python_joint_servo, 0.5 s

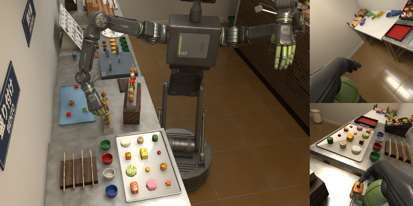R joints -42 124 -24 92 41 41 81, 379 -444 114, -12 40 -91, 96 27 -1, 15, tips 15 24 124, 15 65 126, 6 44 69, -10 41 61, -22 40 55. L joints 132 51 -86 85 92 -98 35, 483 289 553, 0 0 -100, -100 0 0, 96, tips 15 12 123, 21 -106 124, 4 -106 125, -13 -107 122, -28 -104 102. Torso joints 464. Base. Camera 1566 -160 1161, -78 -2 -63, -5 100 3
right.servo_j([-0.737, 2.161, -0.418, 1.602, 0.711, 0.715, 1.410])
right.gripper.move(0.015)
right.move_thumb(0.015, 0.024, 0.124)
right.move_index(0.015, 0.065, 0.126)
right.move_middle(0.006, 0.044, 0.069)
right.move_ring(-0.010, 0.041, 0.061)
right.move_little(-0.022, 0.040, 0.055)
left.servo_j([2.300, 0.890, -1.506, 1.488, 1.614, -1.704, 0.603])
left.gripper.move(0.096)
left.move_thumb(0.015, 0.012, 0.123)
left.move_index(0.021, -0.106, 0.124)
left.move_middle(0.004, -0.106, 0.125)
left.move_ring(-0.013, -0.107, 0.122)
left.move_little(-0.028, -0.104, 0.102)
torso.move(0.464)
base.move(0.000, 0.000, 0.000)

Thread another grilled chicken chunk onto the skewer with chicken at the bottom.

right.servo_j([-0.749, 2.147, -0.404, 1.598, 0.709, 0.707, 1.398])
right.gripper.move(0.000)
right.move_thumb(0.015, 0.028, 0.124)
right.move_index(0.015, 0.061, 0.125)
right.move_little(-0.021, 0.040, 0.055)
